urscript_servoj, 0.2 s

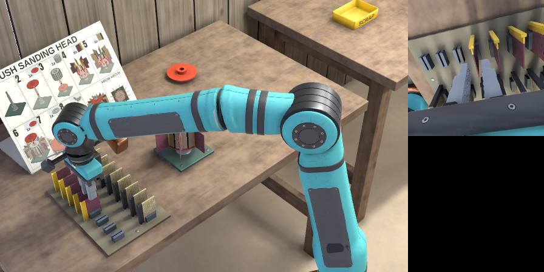R joints -42 8 97 0 75 126, 560 448 897, 0 0 -100, 100 9 0, 18. Camera -521 830 2025, 62 -43 -65, -59 -81 -3
servoj([-0.7309, 0.1399, 1.6935, -0.0009, 1.3107, 2.2073])
rq_move(213)

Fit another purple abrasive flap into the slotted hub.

servoj([-0.7305, 0.1494, 1.7385, -0.0010, 1.2578, 2.2155])
